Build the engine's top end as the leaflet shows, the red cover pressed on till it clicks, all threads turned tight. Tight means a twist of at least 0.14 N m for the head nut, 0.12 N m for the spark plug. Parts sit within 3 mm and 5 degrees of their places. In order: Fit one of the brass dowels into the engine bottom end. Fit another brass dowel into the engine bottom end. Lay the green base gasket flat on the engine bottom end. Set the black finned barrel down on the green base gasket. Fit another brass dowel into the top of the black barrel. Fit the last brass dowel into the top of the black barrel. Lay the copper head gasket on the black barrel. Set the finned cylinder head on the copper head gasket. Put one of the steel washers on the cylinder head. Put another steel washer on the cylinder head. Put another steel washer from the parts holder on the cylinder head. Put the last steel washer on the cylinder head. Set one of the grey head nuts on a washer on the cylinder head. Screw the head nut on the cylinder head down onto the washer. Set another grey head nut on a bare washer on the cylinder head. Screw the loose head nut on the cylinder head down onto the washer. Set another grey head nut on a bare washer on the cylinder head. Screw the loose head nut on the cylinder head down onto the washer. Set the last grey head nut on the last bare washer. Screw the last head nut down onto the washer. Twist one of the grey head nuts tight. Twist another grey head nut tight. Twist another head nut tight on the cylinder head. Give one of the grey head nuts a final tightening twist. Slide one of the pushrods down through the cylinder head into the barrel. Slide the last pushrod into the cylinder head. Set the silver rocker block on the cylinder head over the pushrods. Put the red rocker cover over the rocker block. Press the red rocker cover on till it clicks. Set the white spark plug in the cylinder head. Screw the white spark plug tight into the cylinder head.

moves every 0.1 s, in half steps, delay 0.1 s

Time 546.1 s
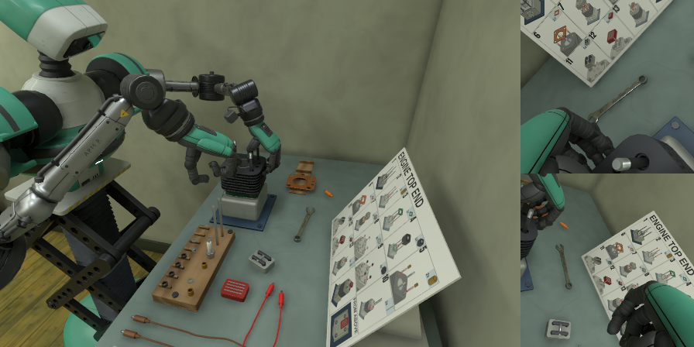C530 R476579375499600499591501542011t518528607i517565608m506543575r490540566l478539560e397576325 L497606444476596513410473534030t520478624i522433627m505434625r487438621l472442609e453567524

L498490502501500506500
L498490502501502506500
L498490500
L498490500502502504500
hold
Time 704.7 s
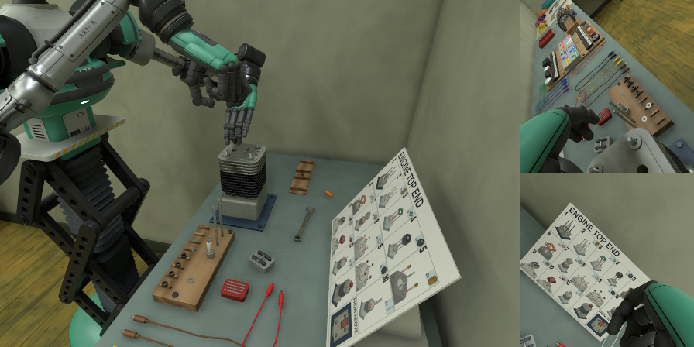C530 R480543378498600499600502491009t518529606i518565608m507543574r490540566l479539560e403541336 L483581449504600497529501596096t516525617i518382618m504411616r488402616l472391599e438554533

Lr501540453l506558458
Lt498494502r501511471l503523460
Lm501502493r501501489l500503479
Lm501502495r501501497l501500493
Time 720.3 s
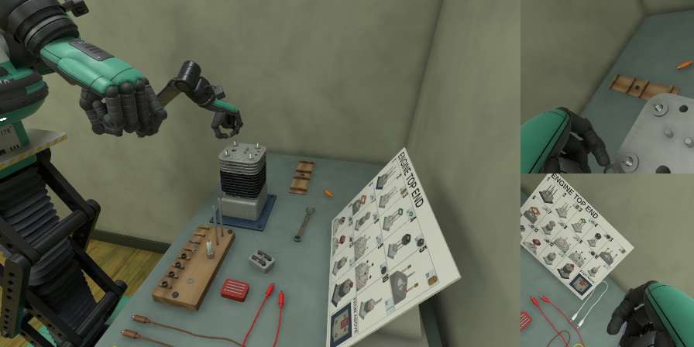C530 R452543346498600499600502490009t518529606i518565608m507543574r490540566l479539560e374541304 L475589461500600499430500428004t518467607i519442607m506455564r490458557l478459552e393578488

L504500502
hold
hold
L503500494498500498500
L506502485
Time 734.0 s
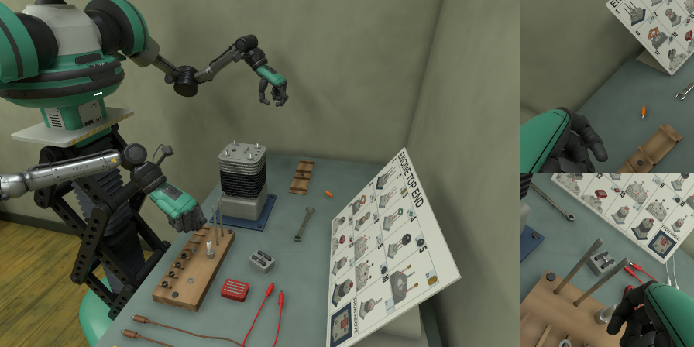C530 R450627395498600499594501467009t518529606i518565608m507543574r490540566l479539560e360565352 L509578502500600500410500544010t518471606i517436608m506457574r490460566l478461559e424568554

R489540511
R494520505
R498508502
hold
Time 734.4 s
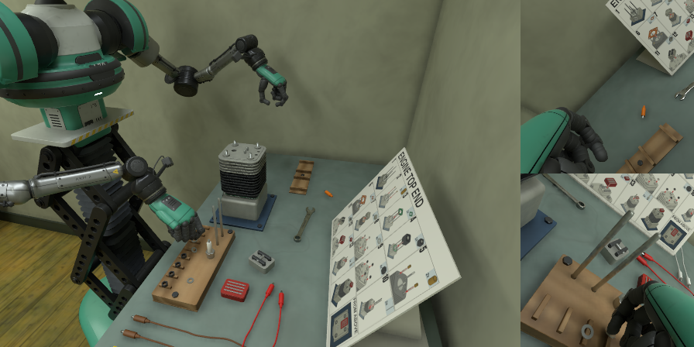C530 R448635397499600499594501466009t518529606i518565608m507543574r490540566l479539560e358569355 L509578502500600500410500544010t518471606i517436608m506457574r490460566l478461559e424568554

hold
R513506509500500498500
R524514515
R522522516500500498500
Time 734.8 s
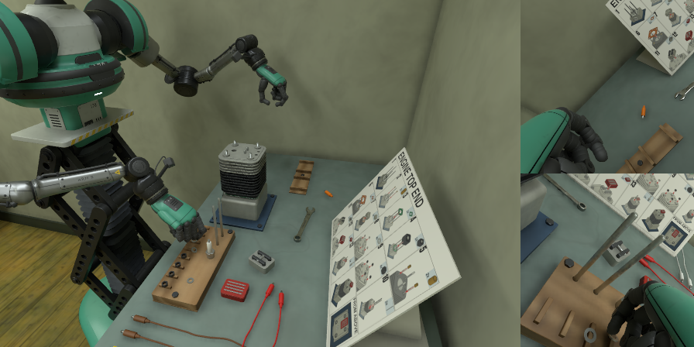C530 R449636399499600499594500466009t518529606i518565608m507543574r490540566l479539560e359570356 L509578502500600500410500544010t518471606i517436608m506457574r490460566l478461559e424568554

R515522510
R507514505
hold
hold
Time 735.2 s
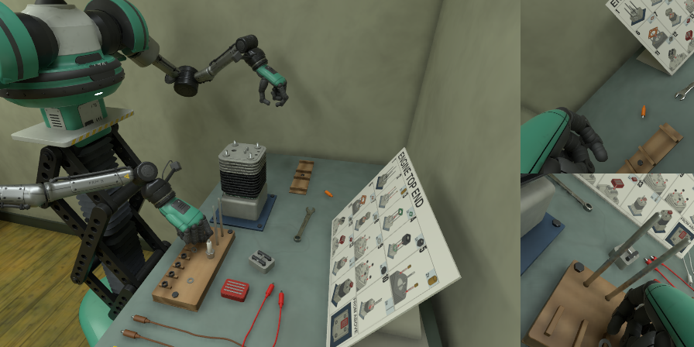C530 R452639400500600499594500466009t518529606i518565608m507543574r490540566l479539560e362573360 L509578502500600500410500544010t518471606i517436608m506457574r490460566l478461559e424568554

hold
R500502500
R500506500
R500508500
R500506498
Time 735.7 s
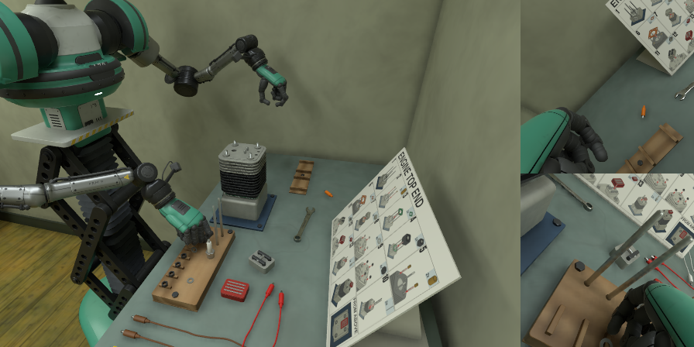C530 R452640400500600499594500466009t518529606i518565608m507543574r490540566l479539560e362573360 L509578502500600500410500544010t518471606i517436608m506457574r490460566l478461559e424568554

hold
Rt500501500
Ri500499500
R500502500
Ri500499501
R500498498
R500496496e503494494
Re503494494
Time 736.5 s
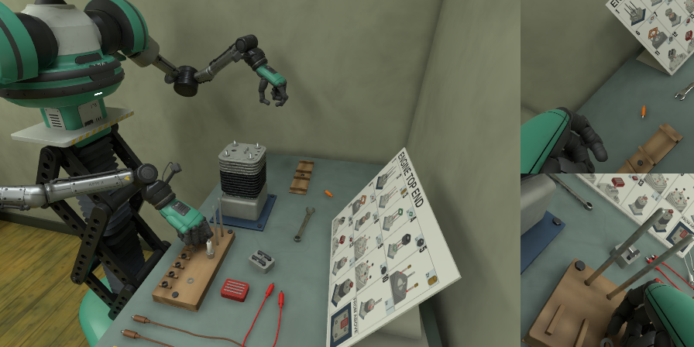C530 R452640400500600499594500466008t518530606i518564608m507543574r490540566l479539560e362573360 L509578502500600500410500544010t518471606i517436608m506457574r490460566l478461559e424568554

hold
hold
Rt500505500i501494499
hold
hold
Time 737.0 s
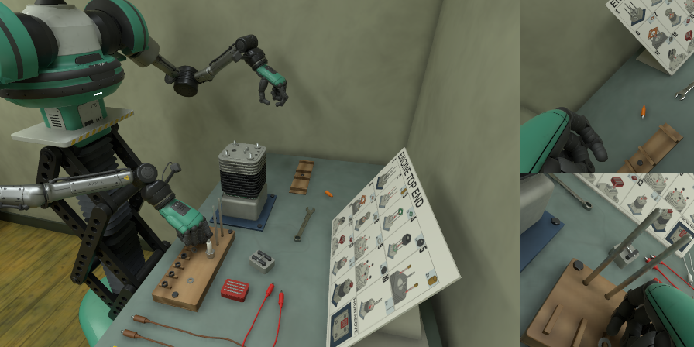C530 R452640400500600499594500466007t518531606i518563608m507543574r490540566l479539560e362572359 L509578502500600500410500544010t518471606i517436608m506457574r490460566l478461559e424568554

Rt500499500i499500500
Rt500499499i500498499m500500499r500500499l500500499
Rt500501499i500497499m500500497r500500497l501500497
Rt500502499
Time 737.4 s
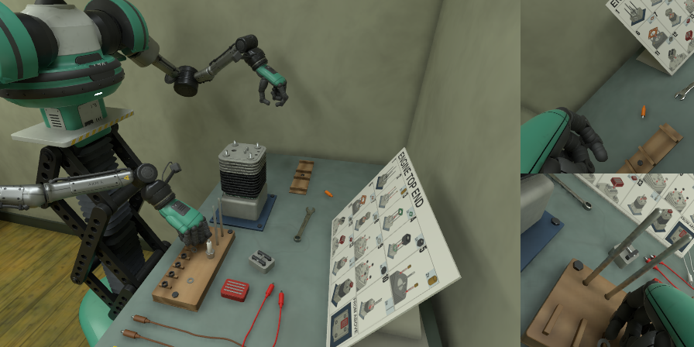C530 R452640400500600499594500466002t518534606i518558607m507543574r490540566l479539559e362572359 L509578502500600500410500544010t518471606i517436608m506457574r490460566l478461559e424568554

Rt500503499i500497499m500500497r500500497l501501497
Rt500503501i500497501m500501503r500500502l500500502
Rt500503501i500497501r500500503l500500503
Rt500503501i500497501
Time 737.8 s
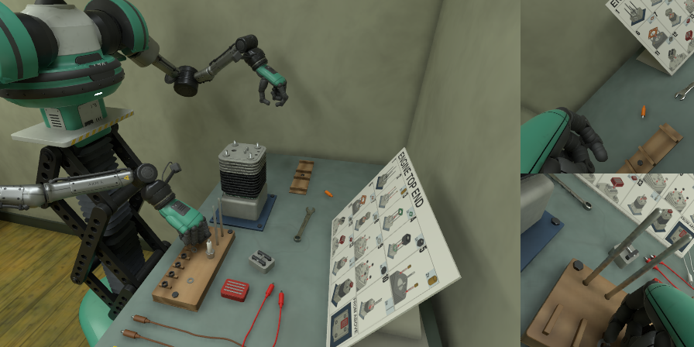C530 R452640400500600499594500466000t518536605i519554607m507543571r490540563l479539556e362572359 L509578502500600500410500544010t518471606i517436608m506457574r490460566l478461559e424568554

Rt500503500i500497500
R500502500t500504500
Rt500504500
R498502500t500500499i500499500
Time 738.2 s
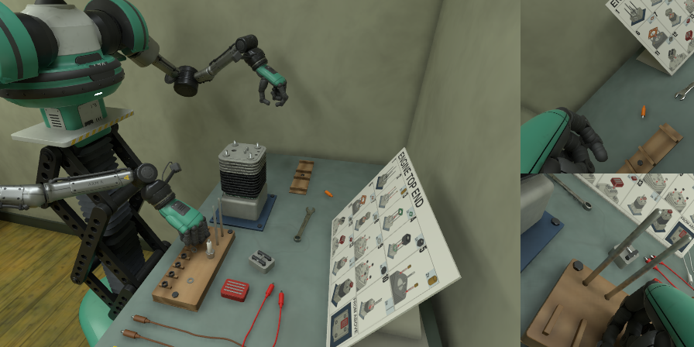C530 R452640400500600499594499466000t518539606i519552608m507544574r490540566l479539559e362572359 L509578502500600500410500544010t518471606i517436608m506457574r490460566l478461559e424568554

Rt500502498i500497498m500500498r500500498l500500499
Ri501496498m500500497r500500497l500500497
R500498500i500498499r500500498l501500498
R500496500t500497500i499504500m499500500l501500500
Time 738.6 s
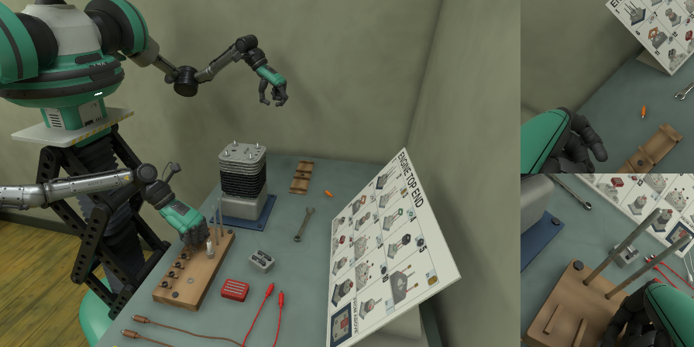C530 R452640400500600499594500466000t518540606i519551607m507544573r490540565l479539558e362572359 L509578502500600500410500544010t518471606i517436608m506457574r490460566l478461559e424568554

Rt500492501i498511501m499500502r500500502l500500502
Rt500490502i498512501
R500498500r500500502
Rt500497500m500500501l500500501
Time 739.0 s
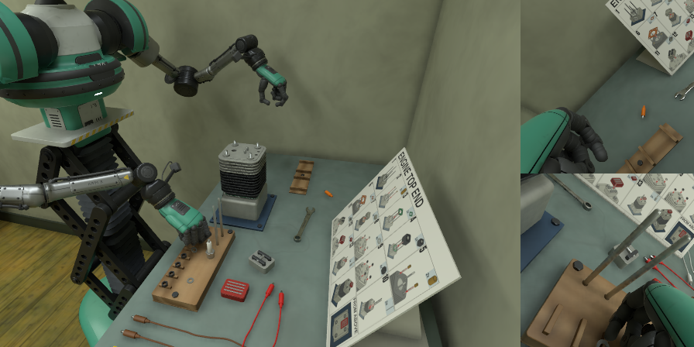C530 R452640400500600499594500466003t517533607i518560608m506544573r490540565l479539559e362572359 L509578502500600500410500544010t518471606i517436608m506457574r490460566l478461559e424568554

Rt500499499
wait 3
R496502502
R494502503
R494502503
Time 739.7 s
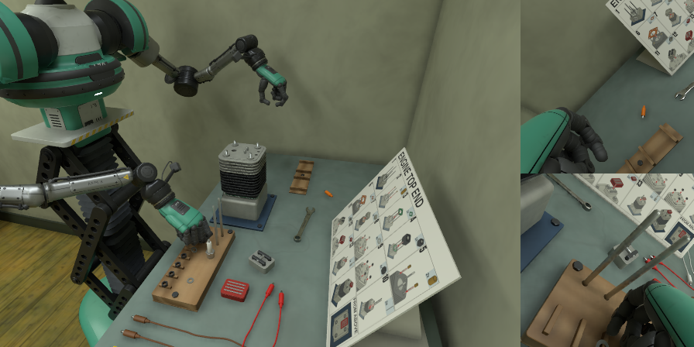C530 R452640400500600499594500466009t517530606i518564608m506544574r490540566l479539560e362572359 L509578502500600500410500544010t518471606i517436608m506457574r490460566l478461559e424568554

hold
hold
hold
R502500500
R500502500
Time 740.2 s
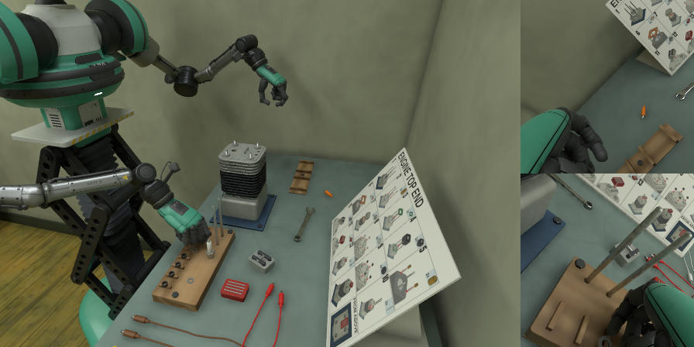C530 R451640400500600499594500466009t517530606i518564608m506544574r490540566l479539560e361572359 L509578502500600500410500544010t518471606i517436608m506457574r490460566l478461559e424568554

R500504500
R500506500
R500500500i500501500
hold
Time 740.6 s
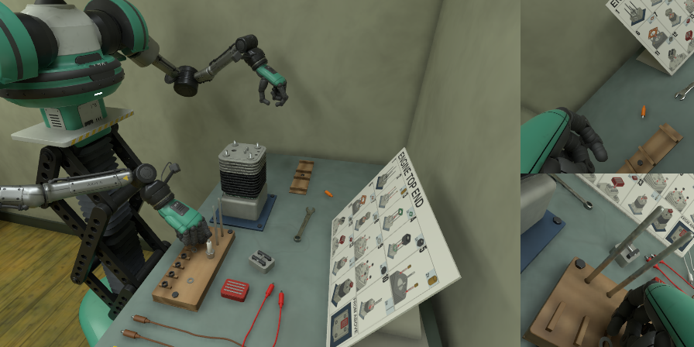C530 R452641400500600499594499466008t517530606i518563607m506544574r490540566l479539560e361572359 L509578502500600500410500544010t518471606i517436608m506457574r490460566l478461559e424568554

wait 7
R500502500
hold
hold
Rt500501500i500499501
Rt500505500i500496500
hold
Rt501500500i500495500
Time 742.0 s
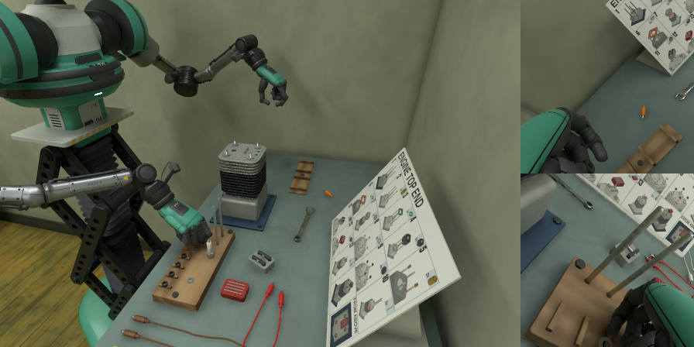C530 R452641400500600499594499466008t517530607i518563608m506544574r490540566l479539560e361572359 L509578502500600500410500544010t518471606i517436608m506457574r490460566l478461559e424568554

Rt500499499i500496500
Ri500496500
Ri501496501
R498500500i500496501
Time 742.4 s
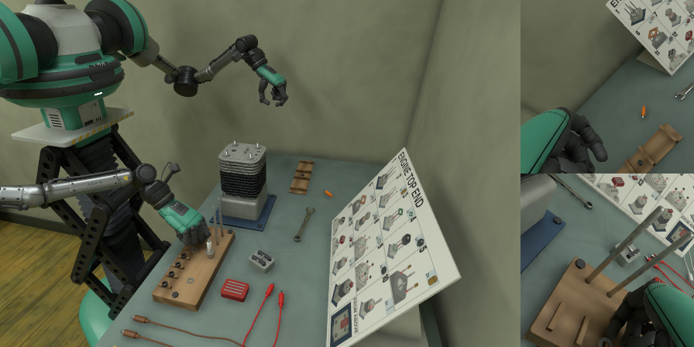C530 R452641400500600499594499466006t517530606i518558607m506544574r490540566l479539560e361573359 L509578502500600500410500544010t518471606i517436608m506457574r490460566l478461559e424568554

Ri500496500
R498502500i500495500
Rt500502500i500498499
Rt501505499i501496498m500500497r500500497l501500498
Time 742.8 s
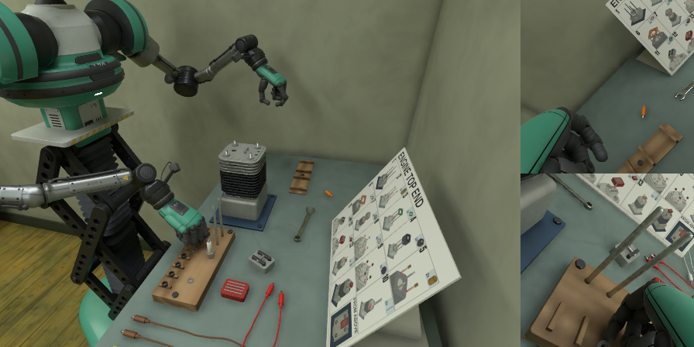C530 R452640400500600499594499466005t517530606i519555608m506544574r490540566l479539560e361572359 L509578503500600500410500544010t518471606i517436608m506457574r490460566l478461559e424568554

Rt501505498
Ri501495498m500500497r500500497l501500497
Rm500500497r500500497l501500497
hold
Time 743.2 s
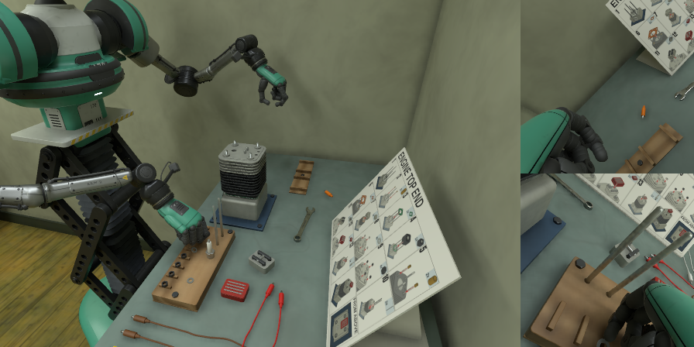C530 R451640400500600499594499466003t518532607i519556608m506544571r490540564l479539558e361572359 L509578502500600500410500544010t518471606i517436608m506457574r490460566l478461559e424568554

Rm500500497r500500497l500500498
R500500500
R500492500m500500497r500501497l500501498
R500480500
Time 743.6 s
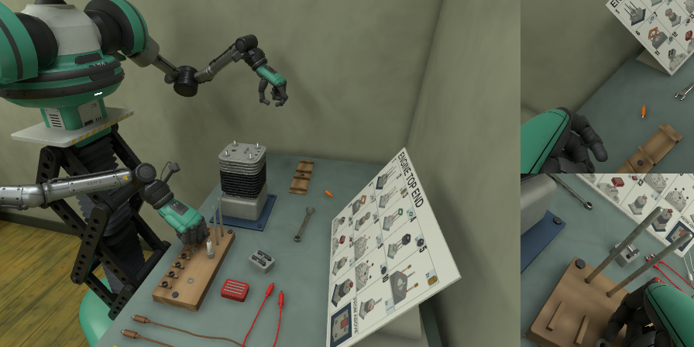C530 R451640400500600499594499466003t518532607i519556609m506544568r490540560l479539555e361572359 L509578502500600500410500544010t518471606i517436608m506457574r490460566l478461559e424568554

R497456508500502500500t500502498i501495497m500500497
R488434521t499501498m500500499r499502499l500501499
R482418540500504500500m500500501r499501500l500501500
R478412553r500501501l500500501
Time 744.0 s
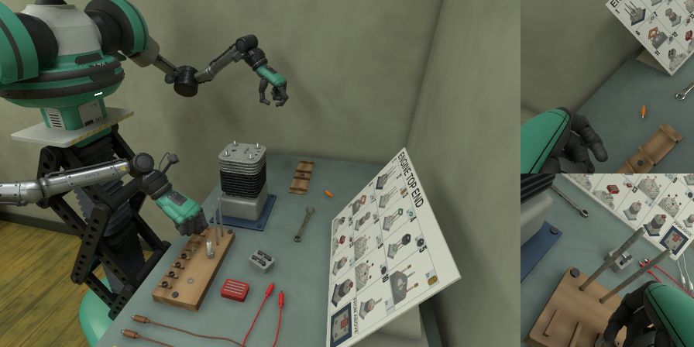C530 R450632402500600499594500465003t518532607i519557609m506544565r490541558l479540553e361571358 L509578502500600500410500544010t518471606i517436608m506457574r490460566l478461559e424568554

R486408560500498500500m500500502e527506511
R501408562500490500500t499502499e544506515
R515410565500482502500i501494497m501500500
R525414564500476502500t499503498m500500499r500500499l500501499
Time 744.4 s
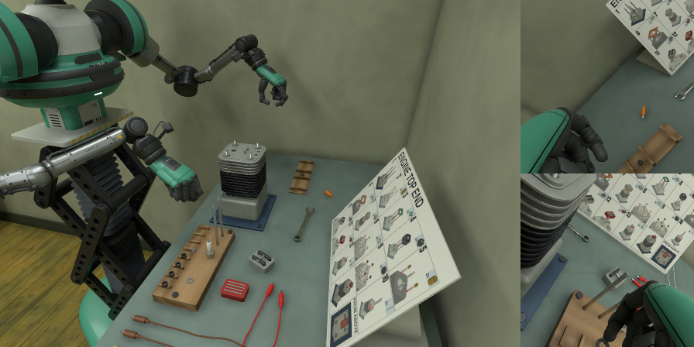C530 R448613414501600499594499467003t518532607i519557609m506544567r490542559l479540554e366572360 L509578503500600500410500544010t518471606i517436608m506457574r490460566l478461559e424568554

R539416564500470502500m500500498
R549422565500466500500r499501498
R561432564500464500500l500500499
R571446563502464502500
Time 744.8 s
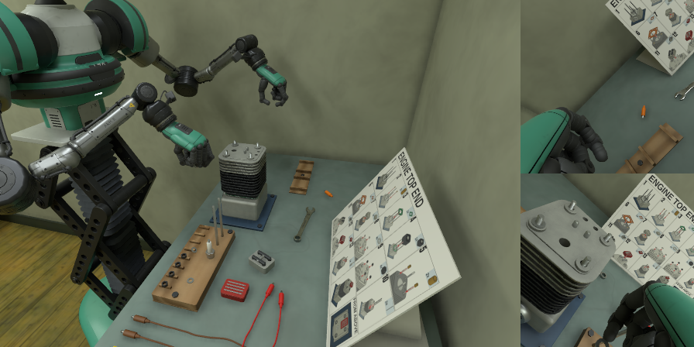C530 R456596427500600499599500487003t518532607i519557609m506544565r490542558l478541553e381573367 L509578502500600500410500544010t518471606i517436608m506457574r490460566l478461559e424568554

R583462557502462502500
R592478554502462500500
R600490549502464498500
R602500545502464498500
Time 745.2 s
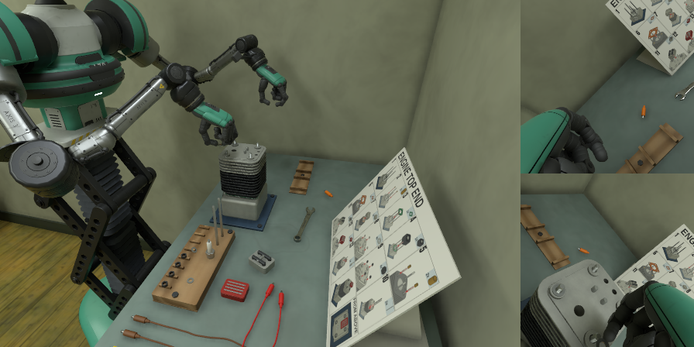C530 R473588439498600499599502514003t518532607i519557609m506544565r489543557l478541552e398568376 L509578502500600500410500544010t518471606i517436608m506457574r490460566l478461559e424568554

R593506540502468500500
R582508533502472500500
R561510525502480498500
R540514514500488498500
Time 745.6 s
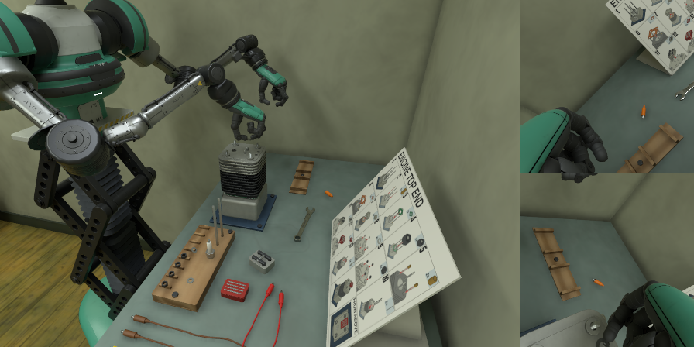C530 R492588448498600499593502537003t518532607i519557609m506544565r489543557l478541552e410562385 L509578502500600500410500544010t518471606i517436608m506457574r490460566l478461559e424568554

R519512506500494498500
hold
hold
R500502498
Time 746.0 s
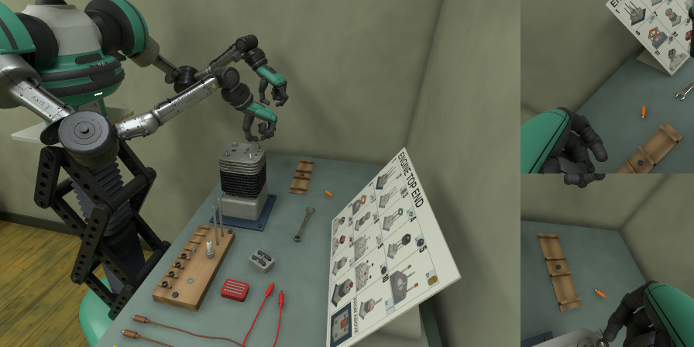C530 R497590450499600499591502542003t517532607i519557609m506544565r489543557l478541552e412560389 L509578502500600500410500544010t518471606i517436608m506457574r490460566l478461559e424568554

hold
R498502500500500496500
R494500505499500492500
R492502505499500492500e493504489
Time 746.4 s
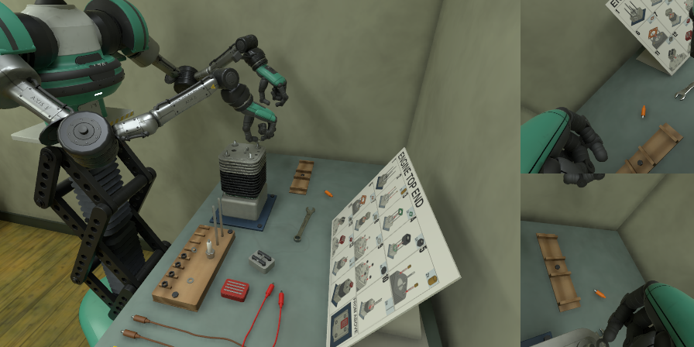C530 R498590450500600499591501542003t517532607i519557609m506544565r489543557l478541552e412561388 L509578502500600500410500544010t518471606i517436608m506457574r490460566l478461559e424568554

R492502505501500492500
R494502503501500492500
R494506503499500494500
R498506502500500496500
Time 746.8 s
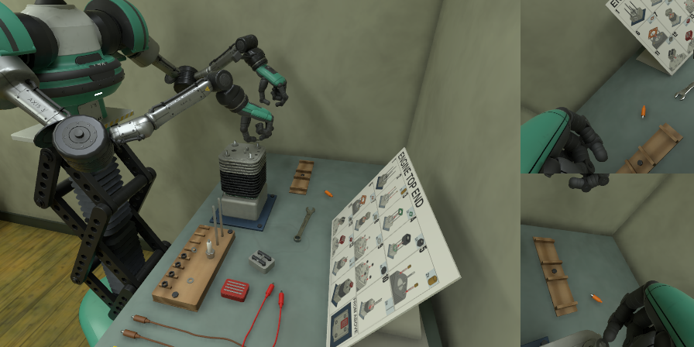C530 R496591451506600499590495542003t518532607i519557609m506544565r489543557l478541552e410562386 L509578502500600500410500544010t518471606i517436608m506457574r490460566l478461559e424568554

R500506502
hold
R502502498
R502502498
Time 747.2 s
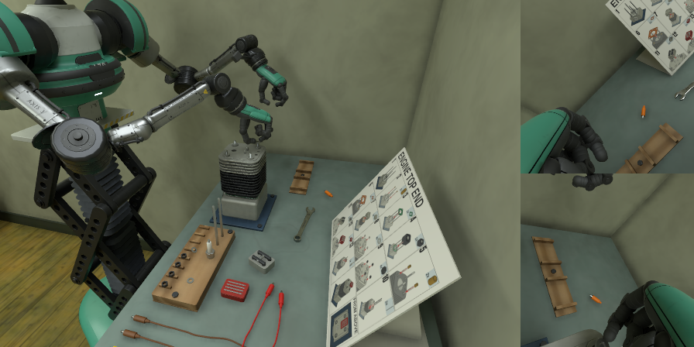C530 R496592451508600499590494542003t518532607i519557609m506544565r489543557l478541552e409563386 L509578502500600500410500544010t518471606i517436608m506457574r490460566l478461559e424568554

R502502500
R502502500
R502502500
hold
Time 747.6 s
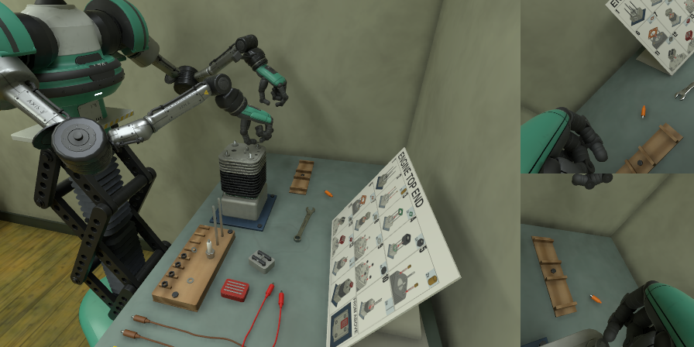C530 R497592451508600499590494542003t517532607i519557609m506544565r489543557l478541552e409563387 L509578502500600500410500544010t518471606i517436608m506457574r490460566l478461559e424568554

R500504500
hold
hold
hold
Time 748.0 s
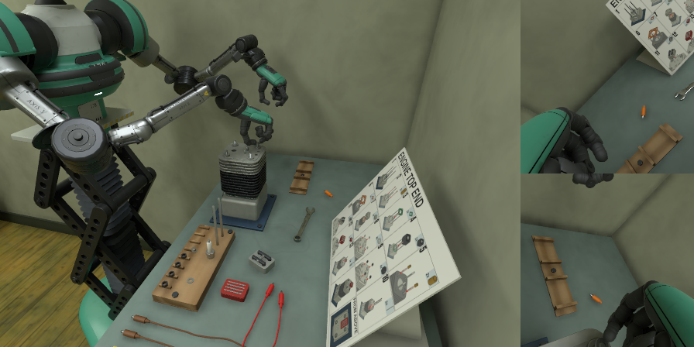C530 R497593451508600499590494542003t517532607i519557609m506544565r489543557l478541552e409563387 L509578502500600500410500544010t518471606i517436608m506457574r490460566l478461559e424568554

hold
hold
R500500500
R500502500t499502498i501493495m500501499
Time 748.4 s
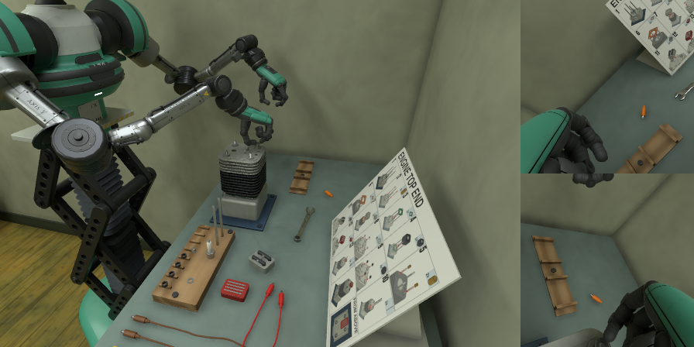C530 R497593451508600499590494542003t517532607i519557609m506544565r489543557l478541552e409563387 L509578502500600500410500544010t518471606i517436608m506457574r490460566l478461559e424568554

hold
R500502500
hold
R500500500
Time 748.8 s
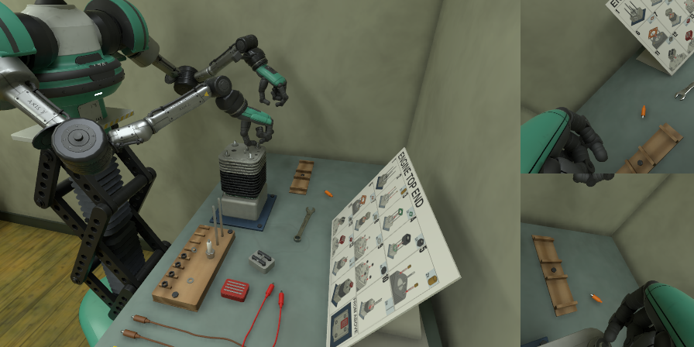C530 R497594451508600499590494542004t517532607i518556608m506545564r489543557l478541552e409563387 L509578502500600500410500544010t518471606i517436608m506457574r490460566l478461559e424568554

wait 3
R500500500
R500504500
R500506500
R500508498
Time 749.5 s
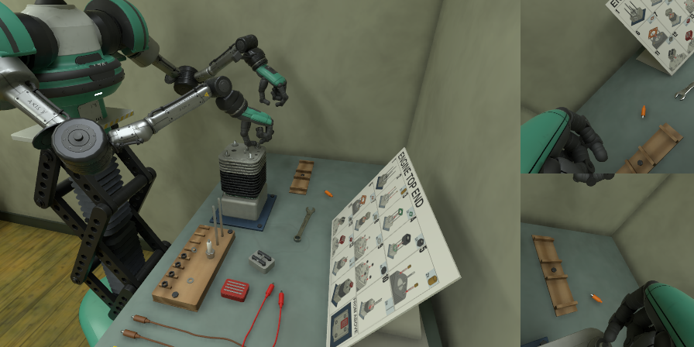C530 R497594451508600499590494542004t517532607i518556608m506545564r489543557l478541552e409563387 L509578502500600500410500544010t518471606i517436608m506457574r490460566l478461559e424568554

hold
hold
R500500500
hold
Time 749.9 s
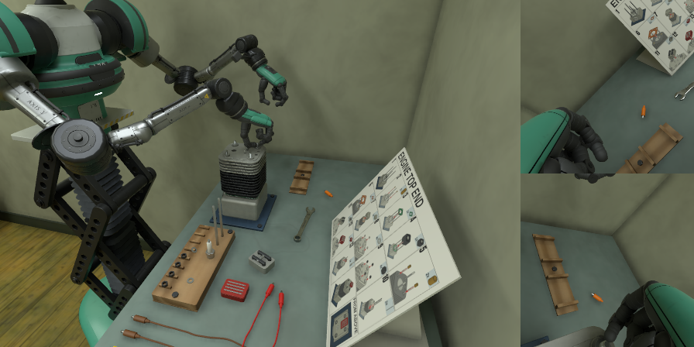C530 R497595451508600499590494542004t517532607i518556608m506545564r489543557l478541552e409563387 L509578503500600500410500544010t518471606i517436608m506457574r490460566l478461559e424568554

hold
Ri501494497
hold
hold
